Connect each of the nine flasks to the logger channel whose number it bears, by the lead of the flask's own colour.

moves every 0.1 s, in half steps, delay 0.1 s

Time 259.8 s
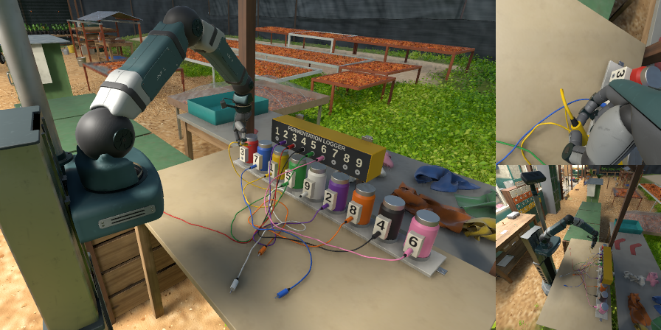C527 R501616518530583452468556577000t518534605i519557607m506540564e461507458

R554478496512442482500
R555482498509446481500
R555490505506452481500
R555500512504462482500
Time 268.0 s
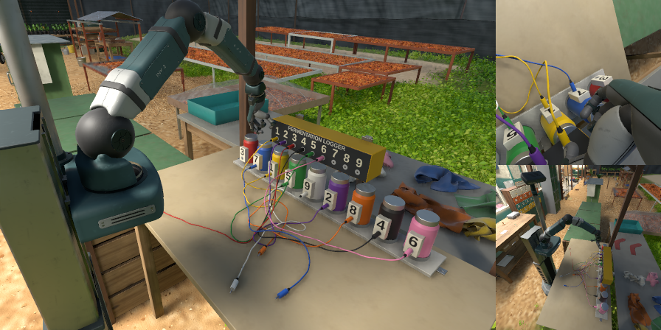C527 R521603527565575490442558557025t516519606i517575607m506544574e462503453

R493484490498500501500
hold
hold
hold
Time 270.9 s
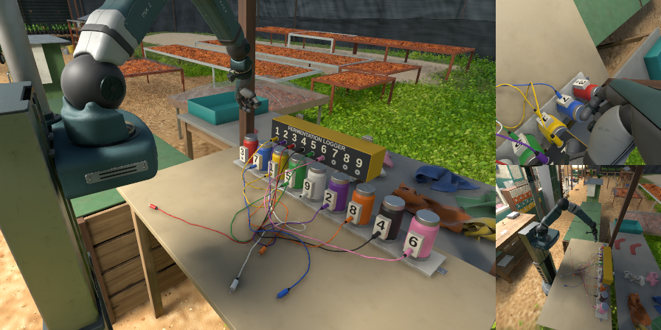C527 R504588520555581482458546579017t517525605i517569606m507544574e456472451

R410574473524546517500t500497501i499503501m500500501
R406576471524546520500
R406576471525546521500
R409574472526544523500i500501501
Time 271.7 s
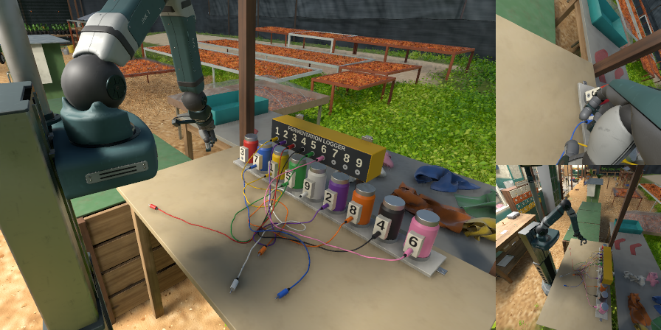C527 R463622507514599492513506599021t517522606i517572608m506544575e449481464

R406576471526536533500
R408576470524532534500
R409576472524530537500
R407578473522528538500
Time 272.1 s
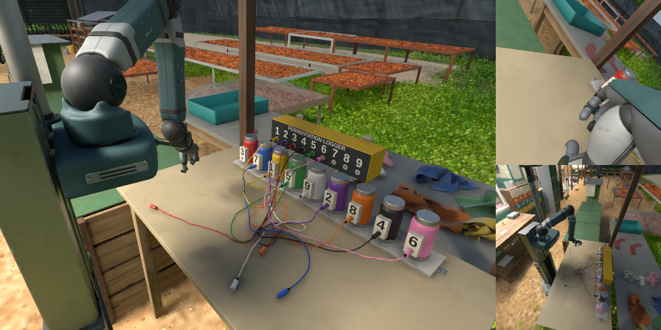C527 R445636502492599507535496594021t517522606i517572608m506544575e445495474

R408578470522526541500
R411576465519524541500
R429570455515518536500
R451562444510512527500
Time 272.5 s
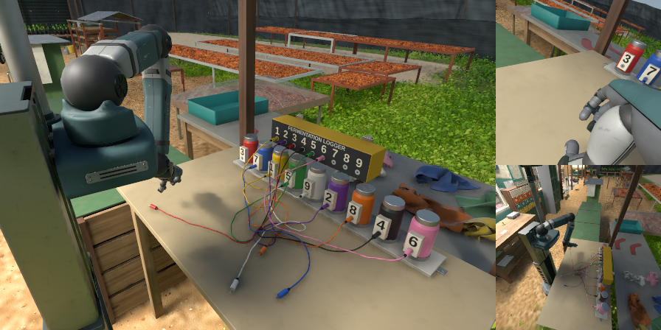C527 R423655494464589527554497584021t517522606i517572608m506544575e431528485

R474548440506506515500
R492534444502504506500
R500524456
R502516469
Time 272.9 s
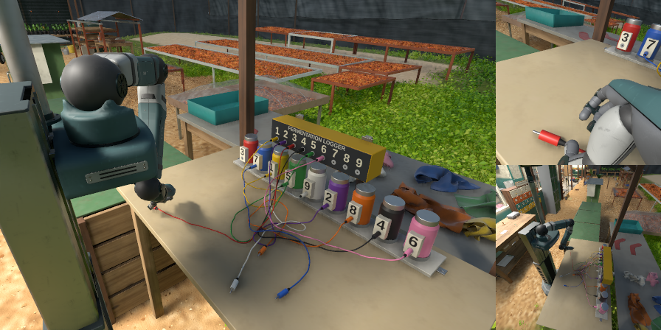C527 R420663482458586531558499582021t517522606i517572608m506544575e429543485

R501508484
hold
R500500500
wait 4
R502498499
hold
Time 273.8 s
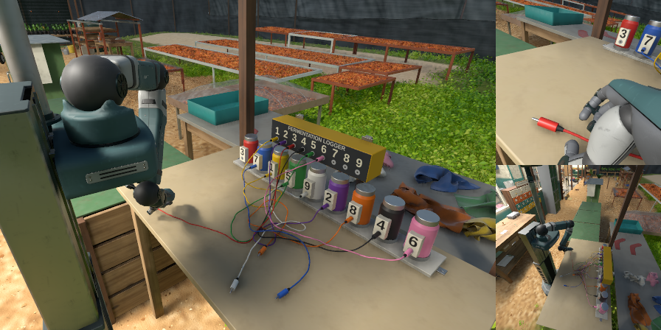C527 R420664480459586530558499582021t517522606i517572608m506544575e429545484

hold
hold
R476504525500490500500t500505500i500495500
R453508548499484498500
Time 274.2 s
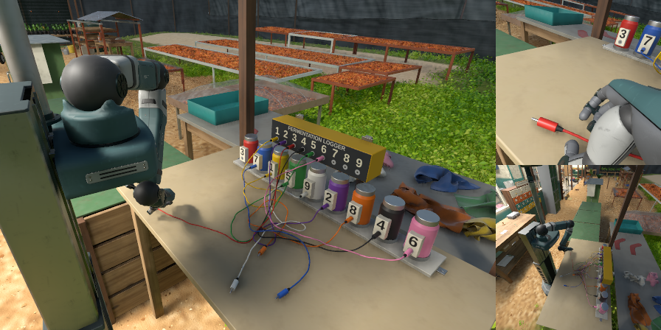C527 R420664480459586530557499582021t517522606i517572608m506544575e429545484

R462518537499488498500i501495500
R483528514500494500500i501495500
R497530502t501501500i501495500
R500524500t500502500i500495500
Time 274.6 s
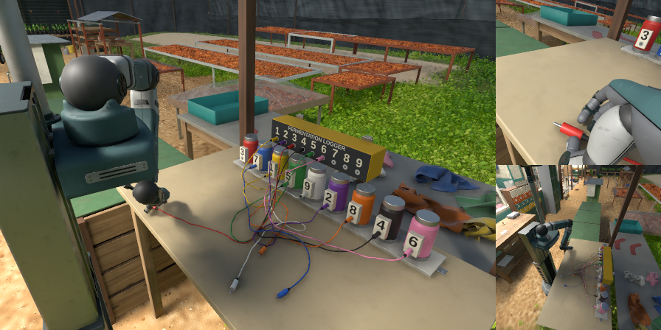C527 R413670487457586526550499587012t517527606i518564608m507544575e422546484

R500514500t500503500i500495500
Rt500504500i500495500
Rt500504501i501495500
Rt500504500i501495500
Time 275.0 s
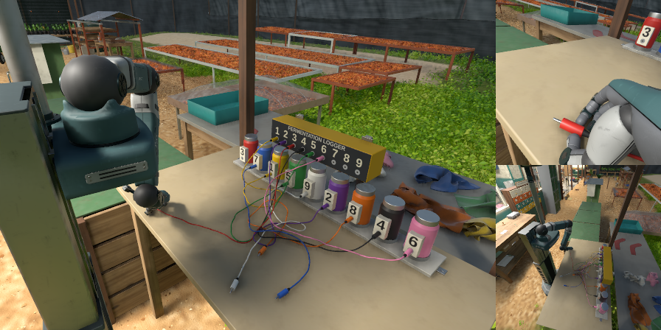C527 R413671487457586526550499587006t518530606i518558608m507544575e422548484

Rt499504500i500495500
Rt500507497i501493496m500500498
Rt501515492i503486490m500500497
Rt502521487i505481485m500500497
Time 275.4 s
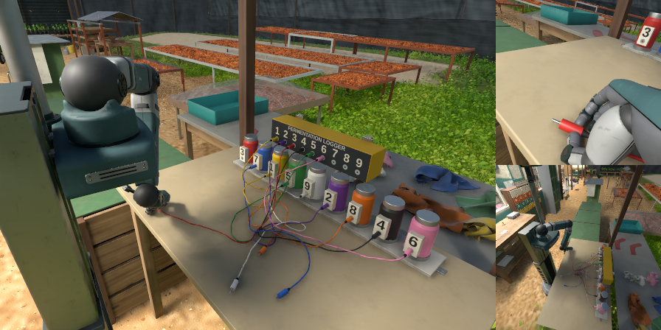C527 R413671487457586527550499587002t518533606i519556607m507544573e422548484

Rt502520488m500500497
Rt502521488i505479486m500500497
Rm500500497
Rt502521487m500500497
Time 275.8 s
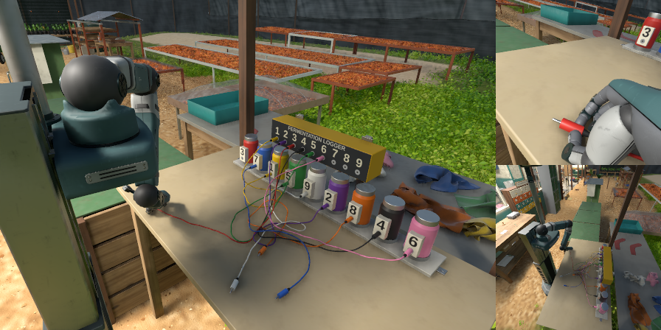C527 R413671487457586527550498587001t518534606i519556608m507544569e422548484

Ri505479485m499496495
hold
hold
hold
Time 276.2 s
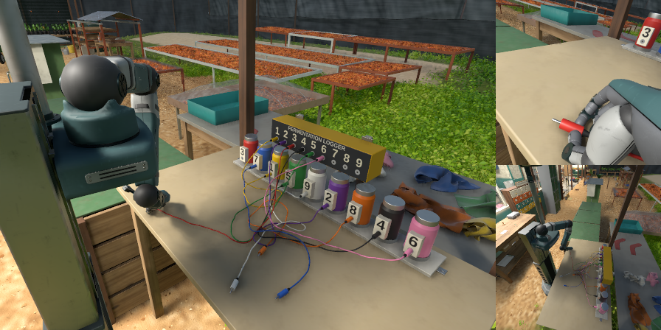C527 R413671487457586527550498587000t518534606i519556608m506540564e422548484

hold
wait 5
R500488500
R503472500498502501500
R514458510497512507500
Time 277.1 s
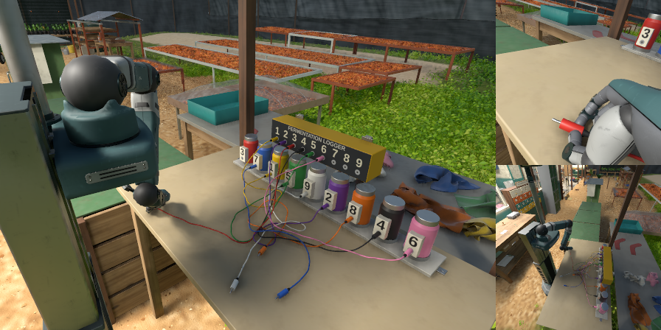C527 R413668487457586526551499586000t518534606i518556608m506540564e422545484

R528452522496524515500
R543452536493534522500
R552454546492544527500
R560456553493550532500
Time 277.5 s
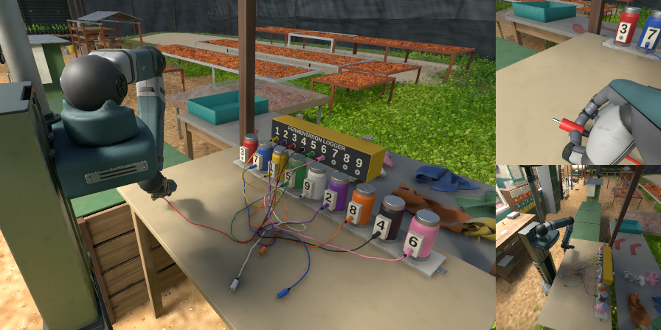C527 R421658495451580534569512571000t518534606i518556608m506540564e430531485

R566454559493552535500
R568452562493552535500
R568452565494552533500
R569456569494554533500
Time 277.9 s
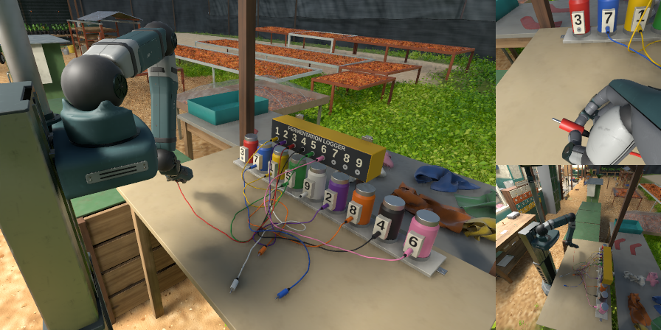C527 R435647509448569551585536538000t518534606i518556608m506540564e440516482

R569464573495554535500
R572480577495554535500
R573496578496554532500
R572510581496554532500
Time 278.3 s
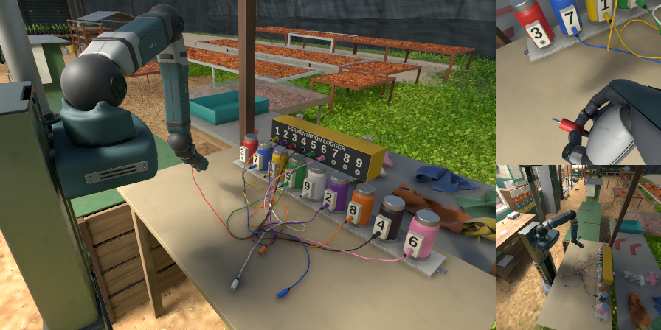C527 R450642527456558569581559501000t518534606i518556608m506540564e446509479

R573522583496554532500
R575526584498554531500
R575524584496552530500
R571524580497548527500
